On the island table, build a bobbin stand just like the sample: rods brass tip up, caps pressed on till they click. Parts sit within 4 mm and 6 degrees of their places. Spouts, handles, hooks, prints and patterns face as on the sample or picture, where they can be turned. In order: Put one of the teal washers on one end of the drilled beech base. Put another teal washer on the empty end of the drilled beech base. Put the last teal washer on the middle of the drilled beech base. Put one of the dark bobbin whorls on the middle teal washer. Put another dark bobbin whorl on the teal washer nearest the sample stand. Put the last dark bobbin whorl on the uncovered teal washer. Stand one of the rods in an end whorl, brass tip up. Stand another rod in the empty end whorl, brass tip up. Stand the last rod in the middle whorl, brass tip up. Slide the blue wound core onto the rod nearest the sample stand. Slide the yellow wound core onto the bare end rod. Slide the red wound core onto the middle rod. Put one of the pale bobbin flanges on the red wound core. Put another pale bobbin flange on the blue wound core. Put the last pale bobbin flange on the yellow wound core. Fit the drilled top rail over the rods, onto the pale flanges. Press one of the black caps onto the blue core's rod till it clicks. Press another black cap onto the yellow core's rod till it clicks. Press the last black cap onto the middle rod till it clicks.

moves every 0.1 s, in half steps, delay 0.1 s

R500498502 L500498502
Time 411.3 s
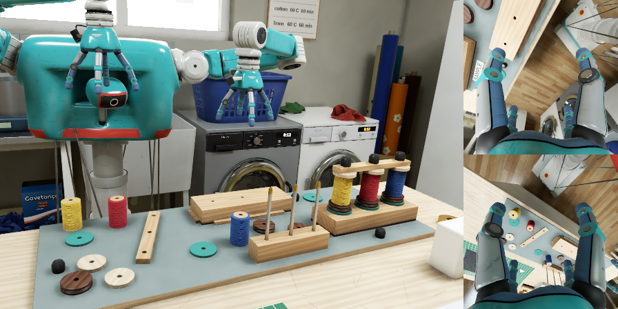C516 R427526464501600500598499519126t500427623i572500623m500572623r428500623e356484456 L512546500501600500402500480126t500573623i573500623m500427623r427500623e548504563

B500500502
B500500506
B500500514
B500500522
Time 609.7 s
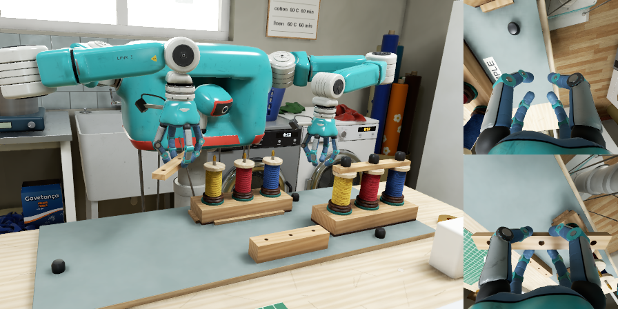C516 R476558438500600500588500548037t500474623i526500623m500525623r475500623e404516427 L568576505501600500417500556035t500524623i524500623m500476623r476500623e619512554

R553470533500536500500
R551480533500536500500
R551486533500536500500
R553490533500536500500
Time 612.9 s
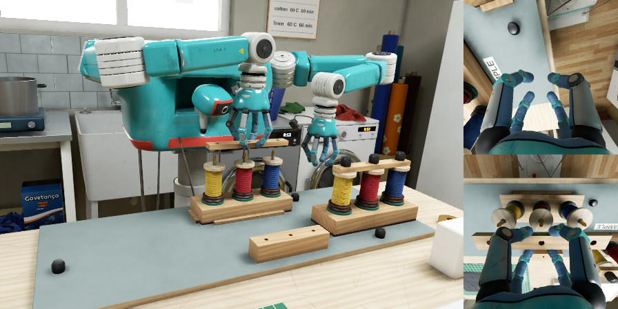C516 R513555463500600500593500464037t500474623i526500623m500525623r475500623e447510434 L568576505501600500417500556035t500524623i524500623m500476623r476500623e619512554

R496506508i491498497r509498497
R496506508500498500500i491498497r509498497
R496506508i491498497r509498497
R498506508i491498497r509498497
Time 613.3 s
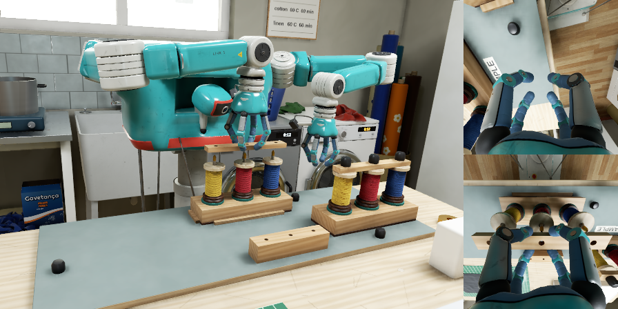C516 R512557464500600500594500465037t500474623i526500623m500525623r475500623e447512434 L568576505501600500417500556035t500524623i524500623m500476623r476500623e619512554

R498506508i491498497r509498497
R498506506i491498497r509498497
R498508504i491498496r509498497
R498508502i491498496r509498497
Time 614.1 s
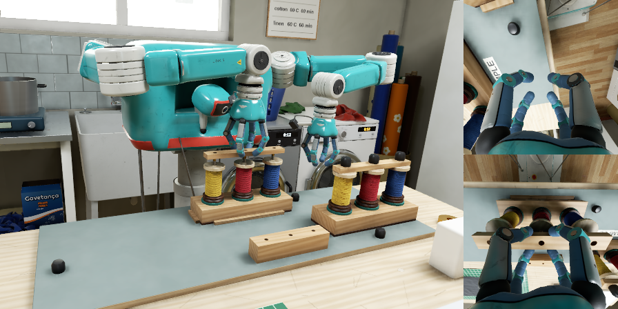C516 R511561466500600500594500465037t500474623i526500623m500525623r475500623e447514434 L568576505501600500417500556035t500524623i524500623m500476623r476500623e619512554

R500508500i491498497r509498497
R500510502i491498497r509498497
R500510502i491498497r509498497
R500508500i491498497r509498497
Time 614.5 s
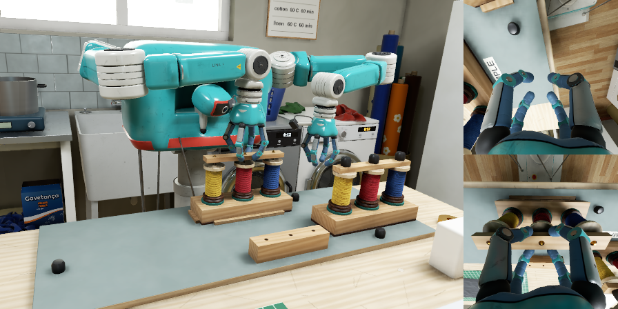C516 R511564466499600500594500465037t500474623i526500623m500525623r475500623e447516434 L568576505501600500417500556035t500524623i524500623m500476623r476500623e619512554

R500508500i491498497r509498497
R500508502i491498497r509498497
Ri491498497r509498497
R500498500i491498497r509498497
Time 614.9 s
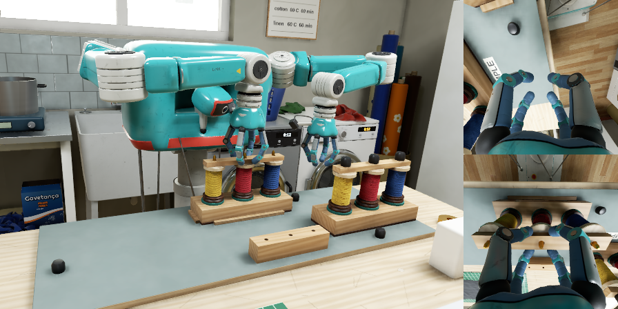C516 R511566466500600500594500465037t500474623i526500623m500525623r475500623e447517434 L568576505501600500417500556035t500524623i524500623m500476623r476500623e619512554

Ri491498498r509498497
Ri491498498r509498497
Ri491498497r509498497
Ri491498497r509498497
Ri491498497r509498497
R498498500t500505498i494498498m500495498r507498498
Rt500501500i498500500m500498500r502500500
R500496502t500499500i501500500m500501500r499500500
R500494502t500498500i502500500m500502500r498500500
R500492502t500497500i503500500m500503500r497500500
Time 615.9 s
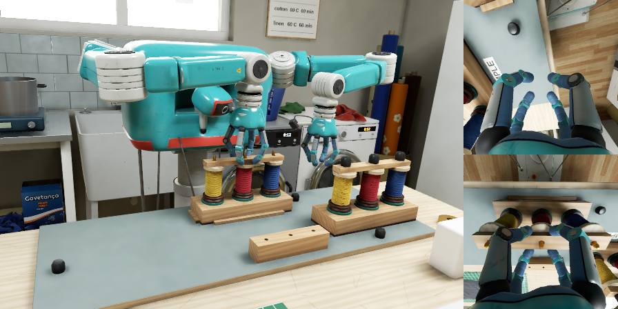C516 R511566466500600500594500465040t500473623i527500623m500526623r474500624e447517434 L568576505501600500417500556035t500524623i524500623m500476623r476500623e619512554

R498484500t500495500i504500500m500504500r495500500 L498498500500504500500
R494474498t500493500i507500500m500507500r492500500 L494500496500510500500
R480462486t500496500i505500500r494500500 L490502492500518500500
R465454471i503500500m500504500 L488504490500526500500
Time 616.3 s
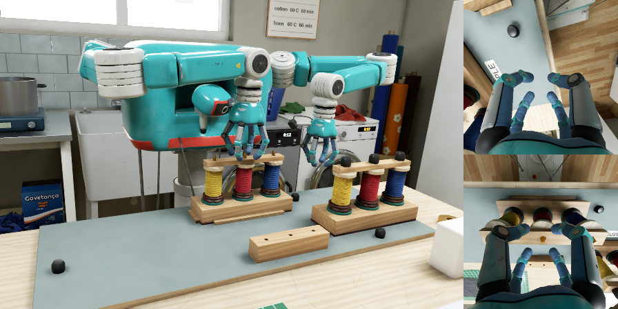C516 R511563465499600500594500465048t500468623i531500623m500530623r470500624e447515434 L567577504501600500419500559035t500524623i524500623m500476623r476500623e619512553

R443458455 L484504486500532500500
R429468444t500506500i495500500m500495500r506500500 L482504484500534500500
R422482438m500495500 L480506484500536500500
R420492436500502500500t500506500i494500500m500495500 L480506486500538500500
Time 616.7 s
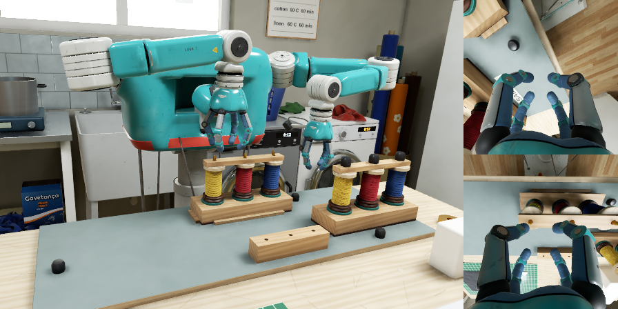C516 R498554454500600500594500465050t500469624i532500623m500532623r468500624e434511429 L564578500501600500437500578035t500524623i524500623m500476623r476500623e618515547

R422504436t500506500i494500500m500495500r506500499 L482506486500538500500
R424514436i495500500m500495500 L482506484498536500500
R424522438t500503499i496500499m500496499r505500498 L482506484498536500500
R424526438t500507498i491500497m500491497r510500497 L482506484500536500500
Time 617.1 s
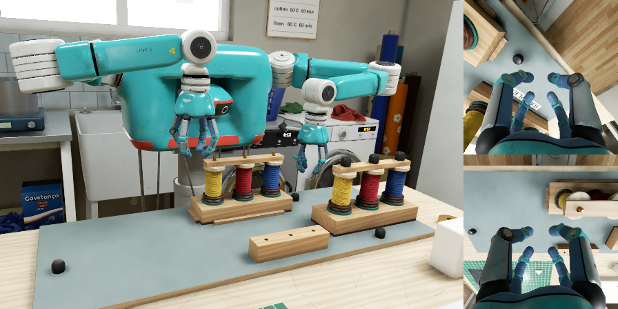C516 R480556439500600500593500464037t500476623i526500623m500526623r474500623e413513426 L560580497501600500462500592035t500524623i524500623m500476623r476500623e617519540

R425528440t500500499i499500500m500499500r501500500 L482506484500536500500
R427532440500502500500t500499500m500500501r499500501 L482506486500536500500
R427536440t500497501 L482506486500536500500
R427538440e435506520 L482506484500536500500
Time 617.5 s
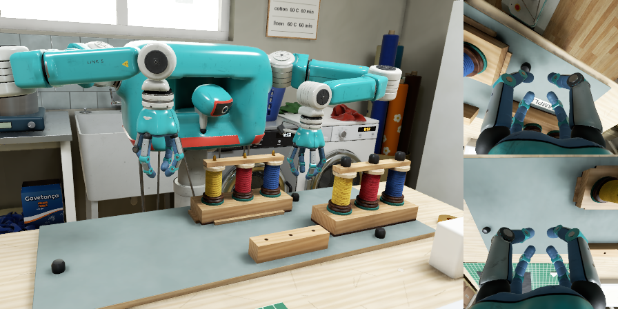C516 R463564425500600500593500463033t500477622i523500623m500523623r477500622e394517428 L556582493501600500489500599035t500524623i524500623m500476623r476500623e615521534

R429538442 L482506484500536500500e489502472
R429538442 L482506486500536500500
R429540442500502500500 L484506488500532502500
R429542442 L486510490500524502500
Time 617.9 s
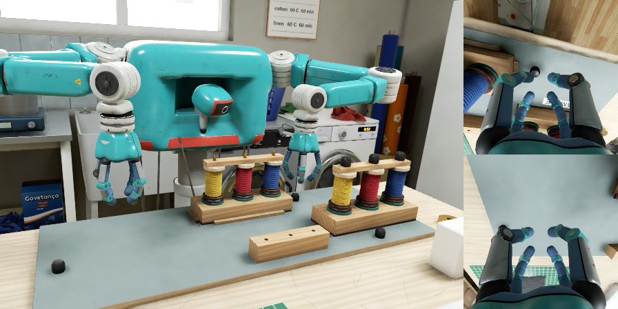C516 R447573412500600500593500463035t500476623i524500623m500524623r476500623e380518433 L552584489501600501517499599035t500524623i524500623m500476623r476500623e612523528

R429540442 L492512494498516500500
R433538444 L496512498498508500500
R443534453 L498506500500504500500
R455530465
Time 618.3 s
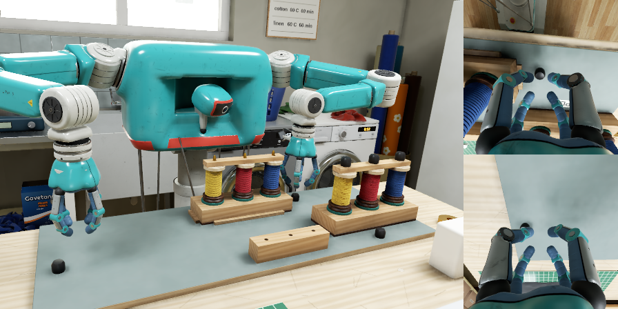C516 R432582399499600500593501463035t500476623i524500623m500524623r476500623e372521437 L551587487500600500527500596035t500524623i524500623m500476623r476500623e611525525

R475524479 L500498502
R488516492
R496508498
hold
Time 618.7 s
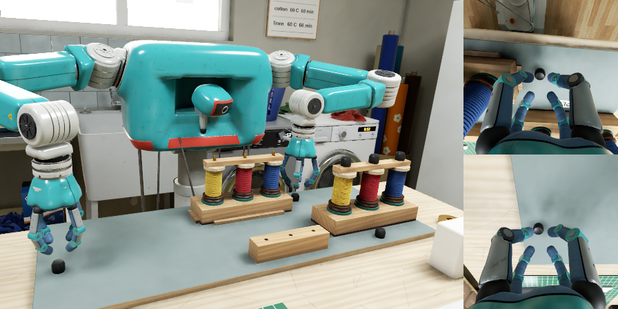C516 R427588395499600500593501463035t500476623i524500623m500524623r476500623e370523439 L551587487500600500528500596035t500524623i524500623m500476623r476500623e611525525

hold
L500500502
L498510502
L496520502
L496532504
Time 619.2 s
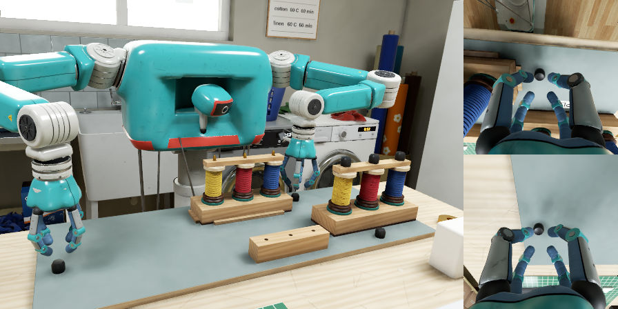C516 R427588395499600500593501463035t500476623i524500623m500524623r476500623e370523439 L551588487500600500528500596035t500524623i524500623m500476623r476500623e611526525

L496540502
L498532502
L498520502
hold
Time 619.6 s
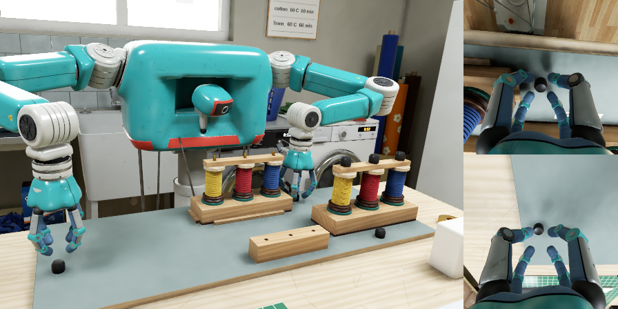C516 R427588395499600500593501463035t500476623i524500623m500524623r476500623e370523439 L550596488500600500528500596035t500524623i524500623m500476623r476500623e610531525

L500500502
Lt500496500i496500500m500505500r504500500
Lt500495500i495500500
Lt500495500m500506500r504500500
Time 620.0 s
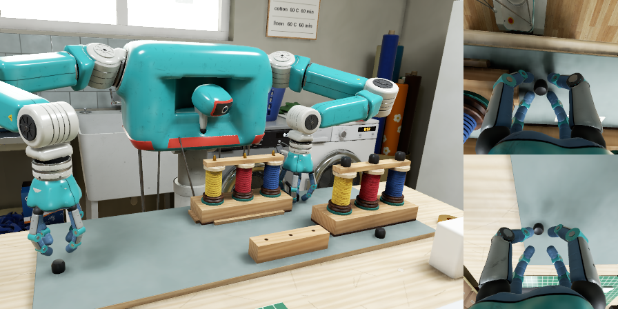C516 R427588395499600500593501463035t500476623i524500623m500524623r476500623e370523439 L550598488500600500528500596032t500522623i523500623m500477623r477500623e610532525

Lt500495500i495500500m500506500r504500500
Lt500495500i495500500m500506500r504500500
Lt500495500i495500500m500506500r504500500
Lt500495500i495500500m500506499r505500500
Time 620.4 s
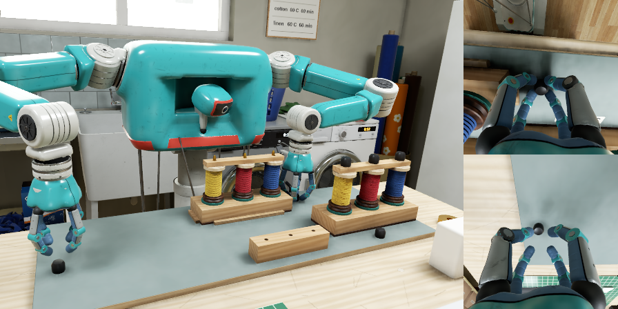C516 R427588395499600500593501463035t500476623i524500623m500524623r476500623e370523439 L550598488500600500528500596021t500517623i518500623m500483624r481500623e610532525

Lt500500499i495500500m500501499r505500500
Lt500493497i492500496m500511495r508500497
Lt500482489i476500484m500527483r524500485
Lt500472480i464500469m500539468r536500470
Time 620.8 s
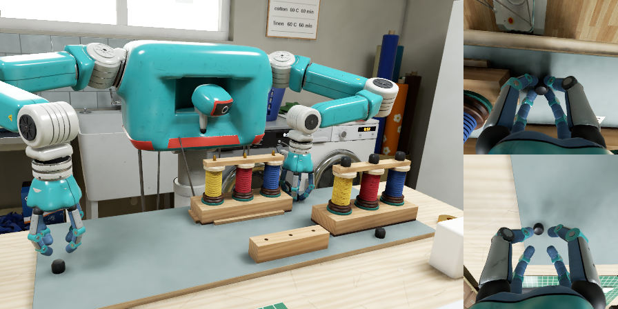C516 R427588395499600500593501463035t500476623i524500623m500524623r476500623e370523439 L550598488500600500528500596018t500515623i515500624m500484624r484500624e610532525

Lt500470477i462500465m500541463r538500465
Lt500471478i463500467m500540464r537500467
Lt500472479
hold
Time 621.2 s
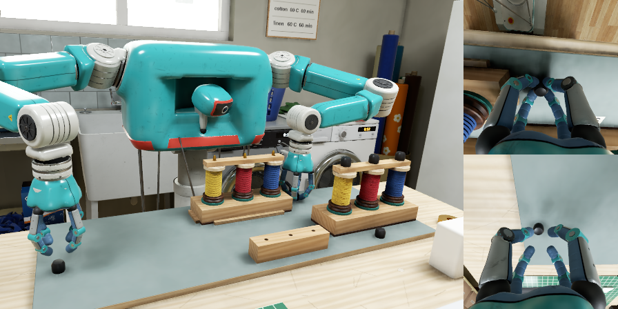C516 R427588395499600500593501463035t500476623i524500623m500524623r476500623e370523439 L550598488500600500528500596014t500513622i513500622m500486623r485500622e610532525

hold
L500490500
L500478500
L500462502
L500446502
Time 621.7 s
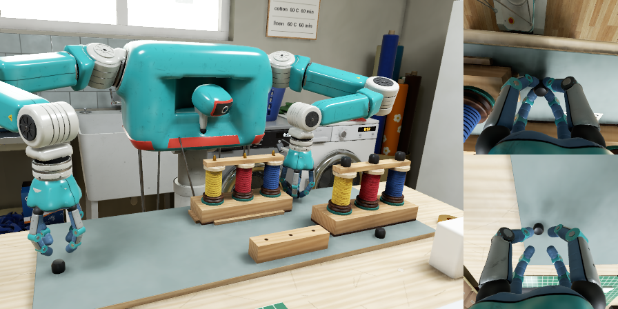C516 R427588395499600500593501463035t500476623i524500623m500524623r476500623e370523439 L550595488500600500528500596014t500513622i513500622m500486623r485500622e610530525

L500426502
L498410500500498500500
L496398498500496500500
L490394494500494498500
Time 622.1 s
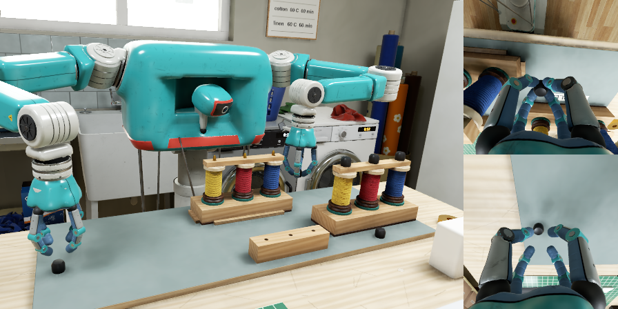C516 R427588395499600500593501463035t500476623i524500623m500524623r476500623e370523439 L550580488500600500527500596014t500513622i513500622m500486623r485500622e611521525

L478404483500488498500
L467418473500480500500
L455442463500474500500
L447462457500470500500e454474437
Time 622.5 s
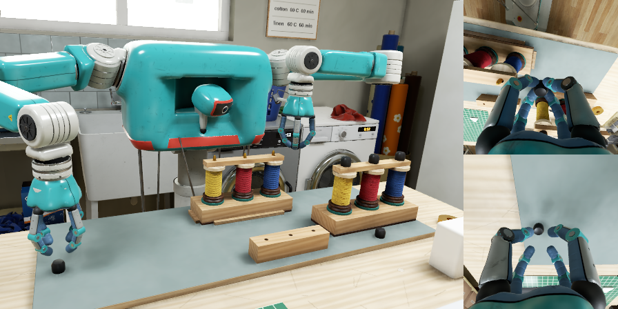C516 R427588395499600500593501463035t500476623i524500623m500524623r476500623e370523439 L544558483500600499515500599014t500513622i513500622m500486623r485500622e608510519

L449476459500470500500
L457482465500474500500
L471490477500482500500
L482496488500488500500
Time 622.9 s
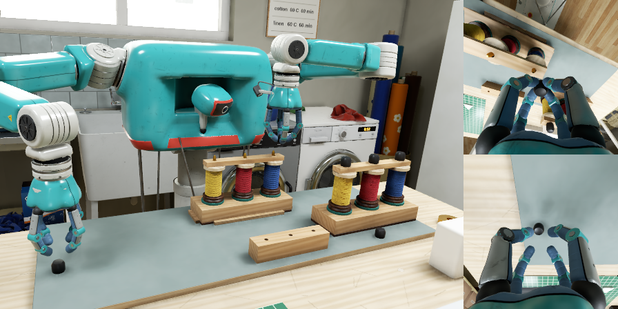C516 R427588395499600500593501463035t500476623i524500623m500524623r476500623e370523439 L534553474500600500494500600014t500513622i513500622m500486623r485500622e598506507

R500496502 L492500494
hold
L500498502
hold
hold
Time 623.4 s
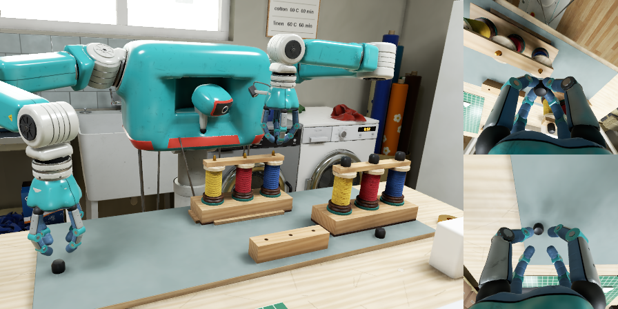C516 R427588395499600500593501463035t500476623i524500623m500524623r476500623e370523439 L532553473500600500491500600014t500513622i513500622m500486623r485500622e596506504

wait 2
L498500502
L496504504
L496506506
L496506506
L494508506
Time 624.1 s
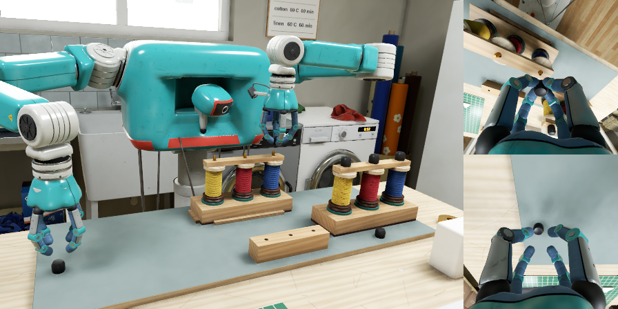C516 R427588395499600500593501463035t500476623i524500623m500524623r476500623e370523439 L532555473500600500491500600014t500513622i513500622m500486623r485500622e596506504

L494508504
L496506504
L496506506
L496508506
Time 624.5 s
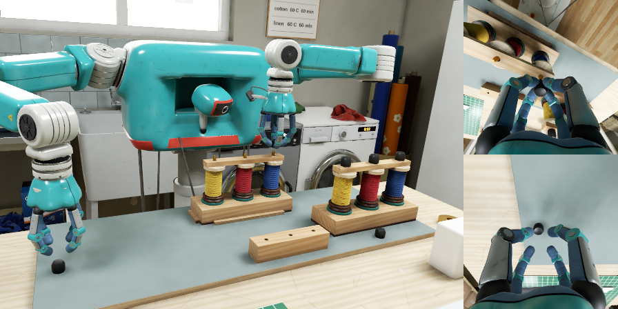C516 R427588395499600500593501463035t500476623i524500623m500524623r476500623e370523439 L531557474500600500491500600014t500513622i513500622m500486623r485500622e596508504

L496508504
L498508502
L498508502
L500508502
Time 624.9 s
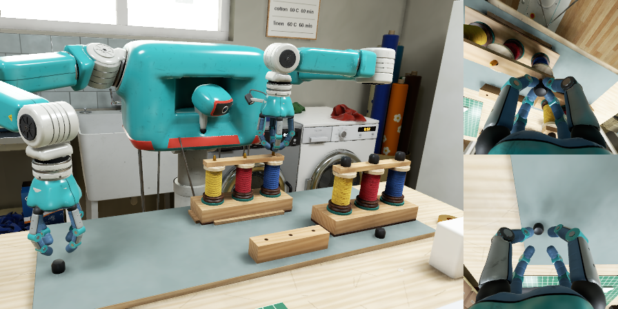C516 R427588395499600500593501463035t500476623i524500623m500524623r476500623e370523439 L530559474500600500491500600014t500513622i513500622m500486623r485500622e596509503

L500508502
L500510502
L500510502
L500508502
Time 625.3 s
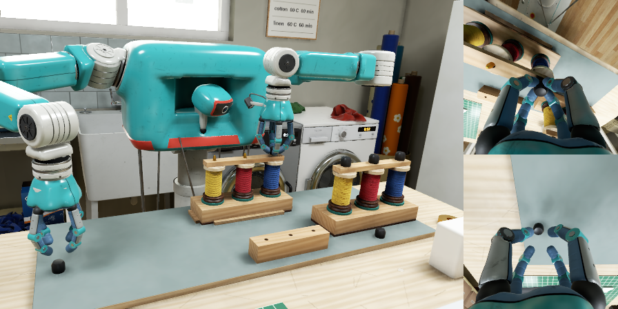C516 R427588395499600500593501463035t500476623i524500623m500524623r476500623e370523439 L530562474500600500491500600014t500513622i513500622m500486623r485500622e596510503

L500498502
hold
hold
L500498502
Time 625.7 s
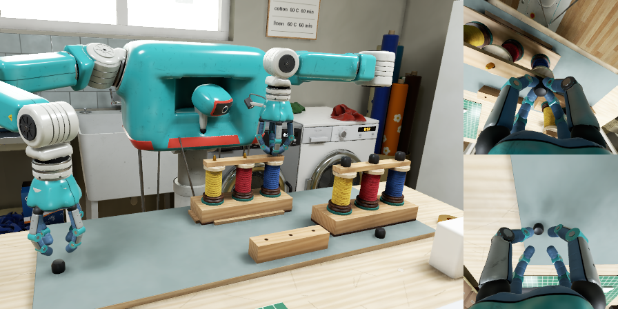C516 R427588395499600500593501463035t500476623i524500623m500524623r476500623e370523439 L530562474500600500491500600014t500513622i513500622m500486623r486500622e596511503

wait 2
L500500502
L500504502
L500510502
L500514502
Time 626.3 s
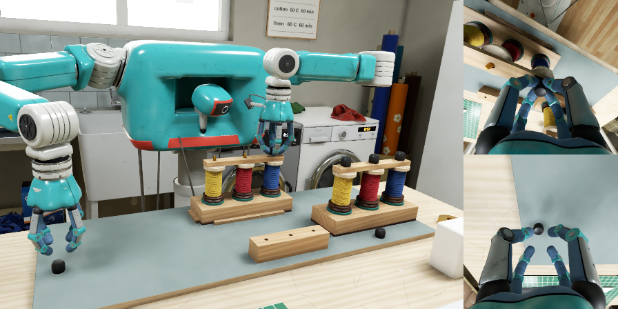C516 R427588395499600500593501463035t500476623i524500623m500524623r476500623e370523439 L530562474500600500491500600014t500513622i513500622m500486623r486500622e596511503

L500518502
L500520502
L502524502
L502528502
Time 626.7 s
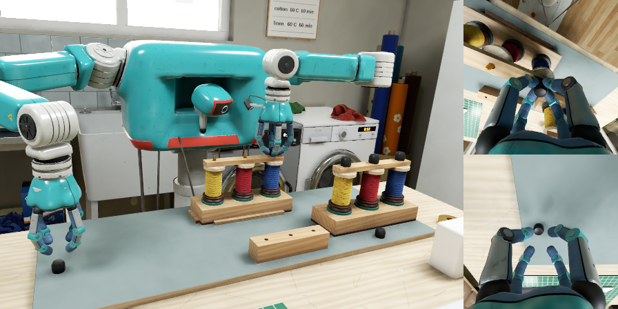C516 R427588395499600499593501463035t500476623i524500623m500524623r476500623e370523439 L530562474500600499491501600014t500513622i513500622m500486623r486500621e596511503

L502532502
L502536504
L502498500502500500500
hold
hold
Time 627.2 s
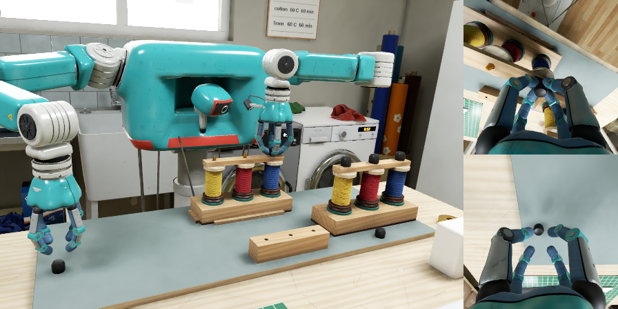C516 R427588395499600499593501463035t500476623i524500623m500524623r476500623e370523439 L530562474501600499491501600014t500513622i513500622m500486623r486500621e596511503

hold
L500502504
hold
Lt500483490i476500485m500526484r523500486
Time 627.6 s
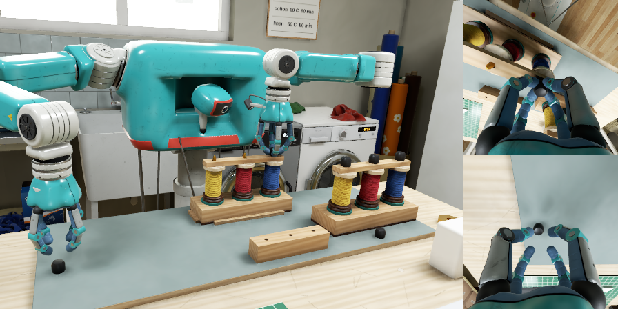C516 R427588395499600500593501463035t500476623i524500623m500524623r476500623e370523439 L530562474500600499491501600014t500513622i513500622m500486623r486500621e596511503

L500500504t500498499i497500499m500503499r503500499
Lt500501500i501500500m500499500r499500500
L502500502t500502500i502500500m500498500r498500500
L502494502t500503499i503500499m500497499r497500499
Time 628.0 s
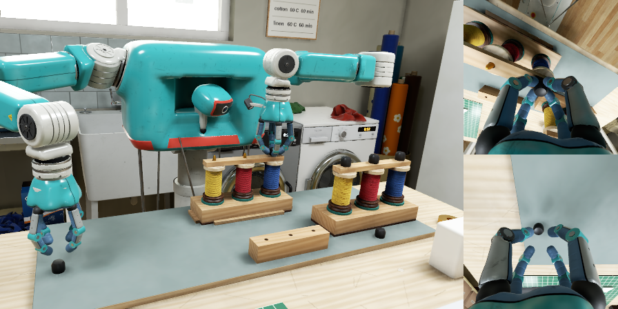C516 R427588395499600500593501463035t500476623i524500623m500524623r476500623e370523439 L530562474500600499491501600017t500515622i515500623m500484623r484500622e596511503

L500482502t500505500i506500500m500494500r495500500
L508468496500494500500t500508500i509500500m500491499r492500500
L524456487500486500500t500509501i510500501m500490500r491500501
L543456475500478500500t500507501m500493500
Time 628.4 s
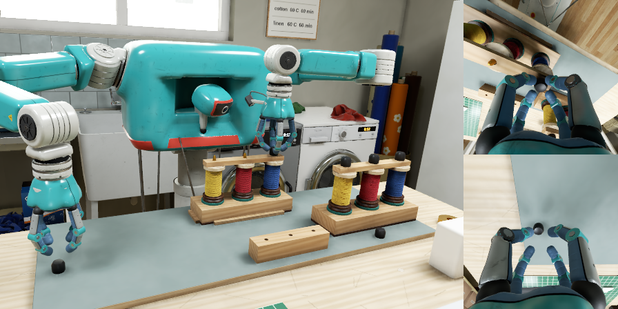C516 R427588395499600500593501463035t500476623i524500623m500524623r476500623e370523439 L531559474500600500489500599027t500520622i520500622m500479623r479500622e596509504

L561468466500470500500r496500501
L569478458500464500500
L571482458500462500500t500501500
L571482458500462500500i501500500
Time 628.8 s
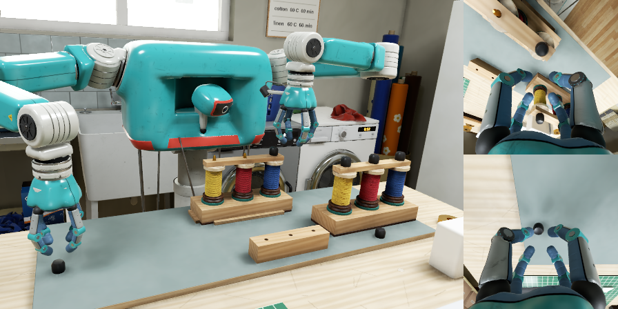C516 R427588395499600500593501463035t500476623i524500623m500524623r476500623e370523439 L544552466500600500468500595041t500527623i527500623m500473623r473500623e601506509

L571484458500462498500
R498502502 L571484458498462498500
R494514500 L571484458498462500500
R492526500 L571484458500464500500
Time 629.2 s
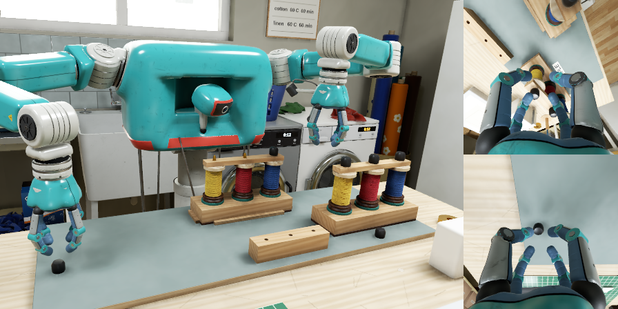C516 R427588395499600500593501463035t500476623i524500623m500524623r476500623e370523439 L560548457500600500442500581041t500527623i527500623m500473623r473500623e603504513

R492538500 L571484458500464498500
R494538500 L571490458498462498500
R498528502 L569502458498462500500
R500514502t500505500i495500500m500495500r504500500 L565516462500466500500
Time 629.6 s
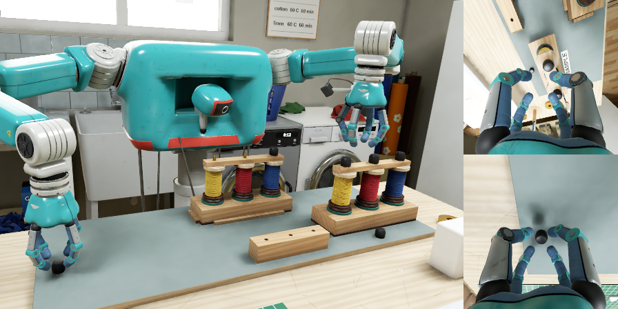C516 R425595395499600500593501463035t500476623i524500623m500524623r476500623e370527439 L574546448500600500423500564041t500527623i528500623m500473623r473500623e603504513

R500504502 L557536467500470500500
Rt500505500i495500500m500495500r505500500 L545556473498476498500
Rt500505500i494500500m500495500r505500500 L530580483498484498500
Rt500505500i495500500m500495500r505500500 L516596490500490500500
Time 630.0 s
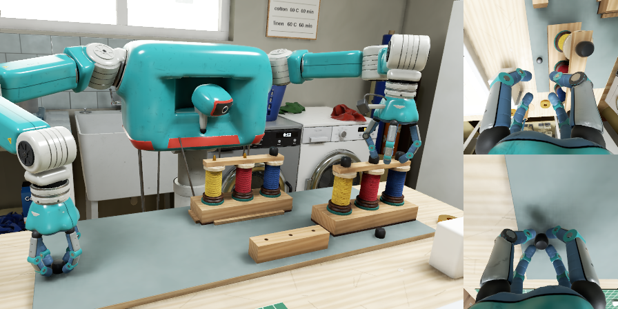C516 R425598395499600500593501463026t500481623i520500623m500520623r480500623e371528439 L589554440500600500409500541041t500527623i528500623m500473623r473500623e602508510

Rt500505500i495500500m500495500r505500500 L506602498
Ri494500500m500494500r505500500 L498598502
Rt500505497i492500496m500492496r507500496 L498584502
Rt500517490i475500484m500475484r523500485 L498566500498500500500
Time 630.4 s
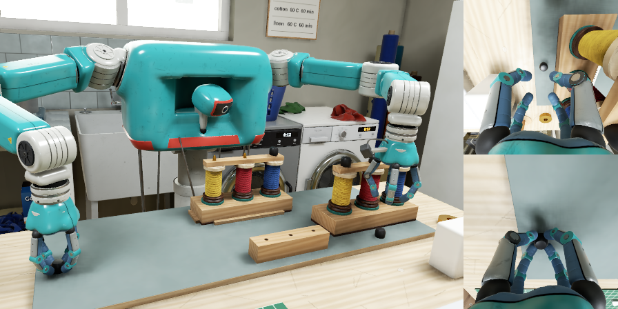C516 R425598395499600500593501463019t500484624i516500624m500517624r483500624e371528439 L592576438500600500407500537041t500527623i528500623m500473623r473500623e601519509

Rt500527481i464500469m500463469r536500471 L498542502
Rt500529478i461500465m500461465r538500467 L498522502
Ri462500466m500462466
Ri463500467m500463467 L500498502
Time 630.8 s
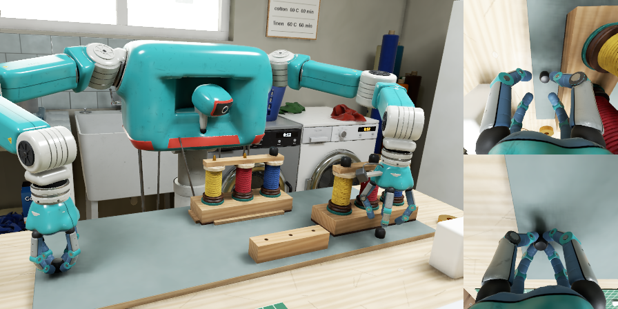C516 R425598395499600500593501463015t500486622i514500622m500514622r486500622e371528439 L592587438500600500407500537041t500527623i528500623m500473623r473500623e601524509

Rt500527479r536500469
hold
hold
R500488502
R502480504
